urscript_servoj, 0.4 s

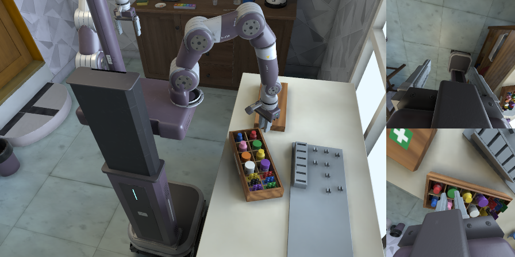R joints 76 22 41 102 -3 14 -32, 138 -497 141, -1 0 -100, -65 -76 1, 20. L joints 7 34 -6 97 0 55 -7, 492 244 338, 0 0 -100, 0 -100 0, 94. Torso joints 810. Base. Camera -760 -489 1045, 66 23 -72, 26 -96 -7
servoj([1.3178, 0.3925, 0.7207, 1.7834, -0.0445, 0.2511, -0.5665]) # right
rq_move(202) # right
servoj([0.1284, 0.5902, -0.0988, 1.6921, -0.0008, 0.9583, -0.1281]) # left
rq_move(0) # left
set_torso([0.810])
set_base([0.000, 0.000, 0.0000])

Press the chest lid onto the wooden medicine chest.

servoj([1.0638, 0.4980, 0.6513, 1.6425, 0.0118, 0.3557, -0.6031]) # right
servoj([0.1286, 0.5908, -0.0990, 1.6912, 0.0000, 0.9595, -0.1287]) # left
set_base([0.000, 0.000, 0.0001])
